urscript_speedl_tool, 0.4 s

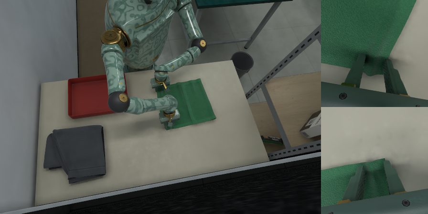R 117 1119 328, 9 94 -33, -97 0 -25, 32. L 58 1121 577, 1 100 0, -97 1 -24, 32. Base. Camera 1136, 5 93 37, 100 -6 0

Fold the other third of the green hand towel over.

speedl(in_tool([-0.001, -0.010, -0.001, 0.00, 0.01, 0.00]), a=5) # right
rq_move(199) # right
speedl(in_tool([0.000, -0.010, 0.000, -0.01, 0.01, 0.00]), a=5) # left
rq_move(199) # left
set_base([0.000, 0.000, 0.000])
